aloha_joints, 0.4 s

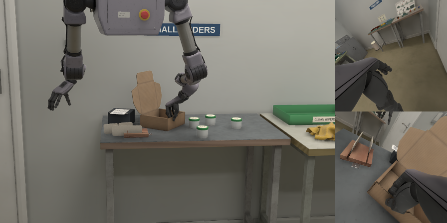R joints -3 20 81 54 -60 -66, 395 -328 61, 0 0 -100, 64 77 0, 0, tips 15 38 124, 21 51 125, 5 51 124, -11 48 122, -28 48 110. L joints 17 1 78 146 104 -68, 478 280 151, 13 1 -99, 44 -90 4, 96, tips 15 12 123, 26 -105 124, 5 -106 125, -16 -106 122, -40 -102 103. Torso joints 754. Base. Camera -2014 409 671, 94 -28 -22, -28 -96 1
[0.302, 0.013, 1.364, 2.550, 1.808, -1.181, 1.00, 0.015, 0.012, 0.123, 0.026, -0.105, 0.124, 0.005, -0.106, 0.125, -0.016, -0.106, 0.122, -0.040, -0.102, 0.103, -0.051, 0.347, 1.417, 0.945, -1.039, -1.152, 0.00, 0.015, 0.038, 0.124, 0.021, 0.051, 0.125, 0.005, 0.051, 0.124, -0.011, 0.048, 0.122, -0.028, 0.048, 0.110, 0.754, 0.000, 0.000, 0.000]

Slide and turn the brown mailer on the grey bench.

[0.301, 0.013, 1.364, 2.550, 1.807, -1.181, 1.00, 0.015, 0.012, 0.123, 0.026, -0.105, 0.124, 0.005, -0.106, 0.125, -0.016, -0.106, 0.122, -0.040, -0.102, 0.103, -0.140, 0.225, 1.530, 0.671, -0.886, -0.783, 0.00, 0.017, 0.058, 0.116, 0.020, 0.038, 0.120, 0.005, 0.048, 0.123, -0.011, 0.043, 0.119, -0.028, 0.048, 0.110, 0.754, 0.000, 0.000, 0.000]
